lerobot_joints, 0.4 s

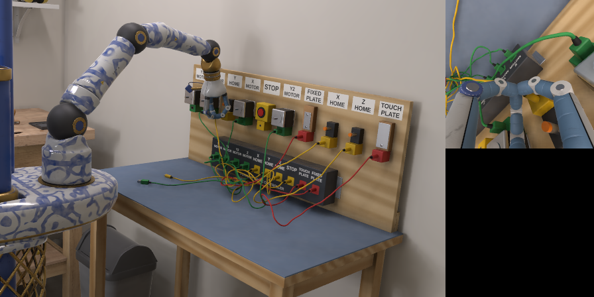R joints -13 39 -13 64 11 64 -10, 680 63 221, 25 4 -97, 95 16 25, 0, tips 0 -9 133, 6 -1 134, -7 -2 134. Torso joints 577. Base. Camera -685 -1463 582, 66 72 -23, 74 -66 7
{"j1.pos": -12.6, "j2.pos": 39.2, "j3.pos": -13.0, "j4.pos": 63.7, "j5.pos": 10.7, "j6.pos": 63.7, "j7.pos": -9.7, "grip.pos": 0, "thumb_x.pos": 0.0, "thumb_y.pos": -9.3, "thumb_z.pos": 132.6, "index_x.pos": 6.5, "index_y.pos": -0.8, "index_z.pos": 134.1, "middle_x.pos": -7.4, "middle_y.pos": -2.0, "middle_z.pos": 133.6, "t1.pos": 577.5, "forward.pos": 0.0, "left.pos": 0.0, "turn_left.pos": 0.0}

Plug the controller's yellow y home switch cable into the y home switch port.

{"j1.pos": -11.5, "j2.pos": 43.9, "j3.pos": -12.7, "j4.pos": 55.4, "j5.pos": 11.1, "j6.pos": 67.1, "j7.pos": -9.3, "grip.pos": 11, "thumb_x.pos": 0.0, "thumb_y.pos": 7.3, "thumb_z.pos": 119.2, "index_x.pos": -18.3, "index_y.pos": -10.2, "index_z.pos": 109.3, "middle_x.pos": 18.0, "middle_y.pos": -10.1, "middle_z.pos": 109.9, "t1.pos": 577.3, "forward.pos": -0.1, "left.pos": 0.0, "turn_left.pos": 0.0}
